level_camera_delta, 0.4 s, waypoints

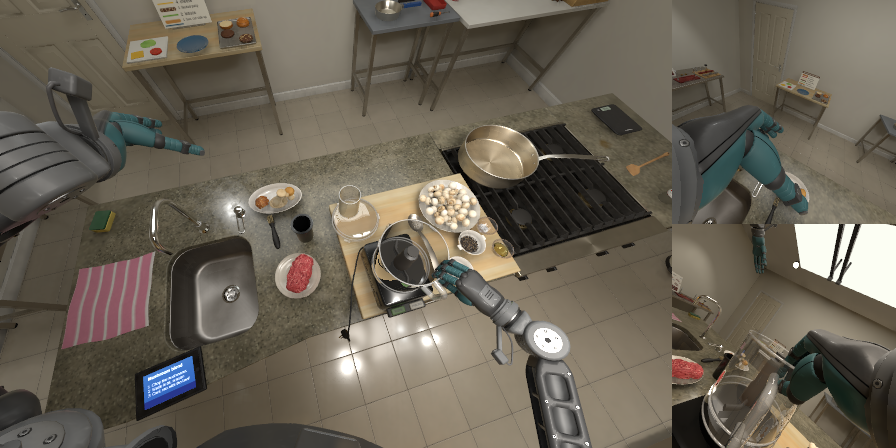R 277 609 119, -42 77 47, -52 -63 57, 2, tips 14 42 121, 20 60 124, 4 58 125, -13 66 121. L -287 298 305, 41 72 56, 84 -5 -54, 96, tips 15 12 123, 21 -106 124, 4 -106 125, -13 -107 122. Base. Camera 1850, 0 91 42, 100 0 0

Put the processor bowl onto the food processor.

R500509500503500502498t504520491i499488495m500493496r500498499 L500501500 B500500500
